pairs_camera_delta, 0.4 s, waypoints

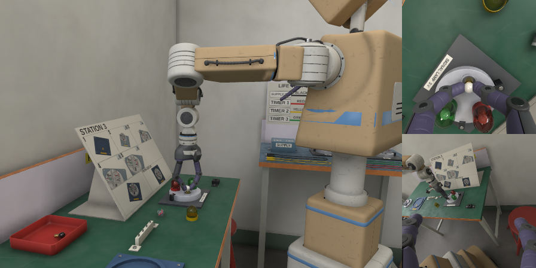R 380 -185 1270, -84 52 -17, -3 28 96, 126, tips 0 -74 146, 0 74 147. L -45 176 978, -2 99 17, -88 7 -46, 7, tips 0 12 145, 0 -12 146. Base. Camera 395, 1 -99 -17

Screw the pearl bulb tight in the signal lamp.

R: position x=+0 y=+0 z=+0 rotation rx=+0.1 ry=+0.0 rz=+0.0 | L: position x=+0 y=+0 z=+0 rotation rx=-0.8 ry=+49.1 rz=+8.3 grip=-7 thumb thumb_x=+0 thumb_y=-20 thumb_z=-11 index index_x=+0 index_y=+33 index_z=-20 | base forward=+0 left=+0 turn_left=+0.0
